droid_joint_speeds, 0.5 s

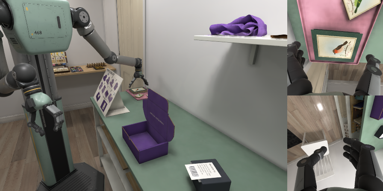R joints -17 -2 2 132 -6 -90 -43, 439 -233 223, 42 0 -91, 63 71 30, 44, tips 0 -32 145, 23 30 147, 0 30 147, -23 30 147. L joints 6 34 85 48 19 -81 -43, 109 803 65, 0 0 -100, -48 -88 0, 126, tips 0 91 135, 23 -90 136, 0 -89 137, -23 -89 137. Torso joints 937. Base. Camera 1084 -509 591, -53 77 -36, 82 57 -1

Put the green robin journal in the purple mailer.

[0.00, -0.01, 0.01, 0.00, 0.00, 0.00, -0.01, 0.65, 0.000, 0.000, 0.000, 0.000, 0.000, 0.000, 0.000, 0.000, 0.000, 0.000, 0.000, 0.000, 0.02, 0.12, 0.08, -0.44, -0.12, 0.34, 0.06, 0.00, 0.000, -0.023, 0.013, 0.000, 0.016, 0.009, 0.000, 0.013, 0.007, 0.000, 0.011, 0.008, 0.000, 0.000, 0.000, 0.000]
